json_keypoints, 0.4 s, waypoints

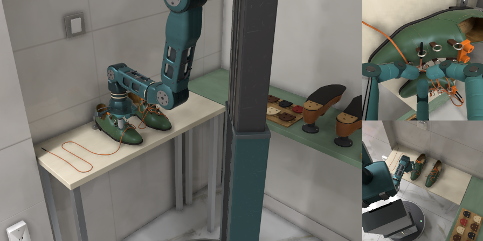R 317 -293 95, -1 -54 -84, -7 -84 54, 13, tips 0 -15 136, 13 8 136, -13 7 137. Base. Camera 148 1215 934, -4 -87 -49, -100 5 -1
{"arm": {"points": [318.0, -227.1, 195.1, 317.7, -278.7, 85.5, 315.4, -306.4, 103.5], "thumb": [0.0, -14.9, 136.2], "index": [13.0, 7.5, 136.2], "middle": [-12.8, 7.4, 136.5]}, "base": [0.0, 0.0, 0.000]}

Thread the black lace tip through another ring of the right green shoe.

{"arm": {"points": [341.5, -202.5, 169.8, 341.2, -275.9, 73.3, 325.0, -297.3, 96.0], "thumb": [0.0, -15.8, 136.3], "index": [13.8, 8.4, 136.2], "middle": [-13.6, 8.3, 136.5]}, "base": [-0.1, 0.0, 0.000]}
